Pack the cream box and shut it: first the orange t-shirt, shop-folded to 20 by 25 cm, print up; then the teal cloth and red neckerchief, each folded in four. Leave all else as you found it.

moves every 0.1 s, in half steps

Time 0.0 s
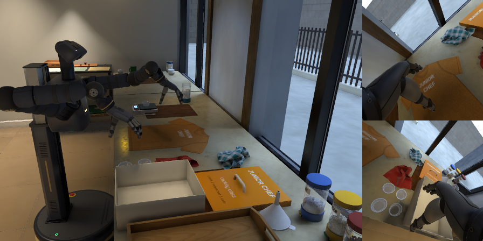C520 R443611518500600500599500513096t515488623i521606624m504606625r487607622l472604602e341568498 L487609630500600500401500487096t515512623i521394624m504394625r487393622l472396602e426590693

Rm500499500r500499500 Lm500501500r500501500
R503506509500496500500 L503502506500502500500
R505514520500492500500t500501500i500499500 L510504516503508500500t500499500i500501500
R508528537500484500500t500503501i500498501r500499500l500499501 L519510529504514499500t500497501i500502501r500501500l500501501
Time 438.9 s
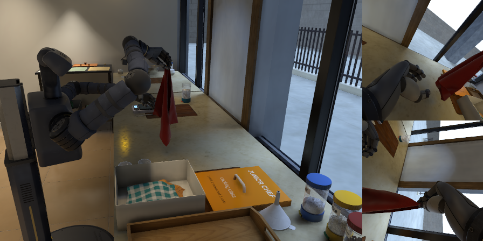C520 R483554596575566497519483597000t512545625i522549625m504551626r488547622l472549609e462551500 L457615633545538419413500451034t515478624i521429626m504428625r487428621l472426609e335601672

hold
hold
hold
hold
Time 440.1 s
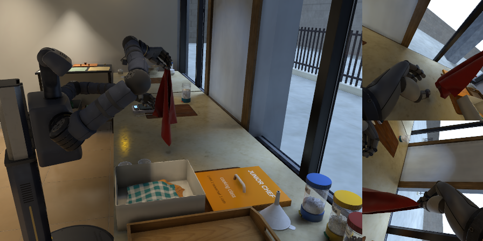C520 R483554596575566497519483597000t512545625i522549625m504551626r488547622l472549609e462551500 L457614633545538419413500451034t515478624i521429626m504428625r487428621l472426609e335601672

hold
hold
hold
hold
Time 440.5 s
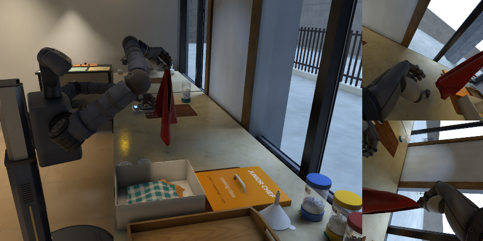C520 R483554596575566497519483597000t512545625i522549625m504551626r488547622l472549609e462551500 L457614633545538419413500451034t515478624i521429626m504428625r487428621l472426609e335601672

hold
hold
hold
hold
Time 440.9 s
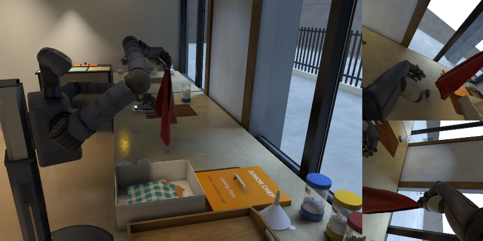C520 R483554596575566497519483597000t512545625i522549625m504551626r488547622l472549609e462551500 L457614633545538419413500451034t515478624i521429626m504428625r487428621l472426609e335601672

hold
hold
hold
R501500499500502500500 L501500499
R503500500500506500500 L506498497500498500500
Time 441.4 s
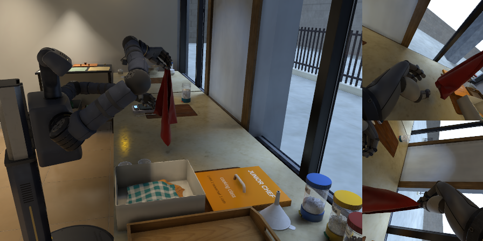C520 R483554596575566497519483597000t512545625i522549625m504551626r488547622l472549609e462551500 L457615633545538419413500451034t515478624i521429626m504428625r487428621l472426609e335601672

R506500503500508500500 L509498495501496499500
R507502504499510499500 L510500493501494499500
R507502504499512499500 L513500493501494499500
R507502504500514500500 L513500493501494499500
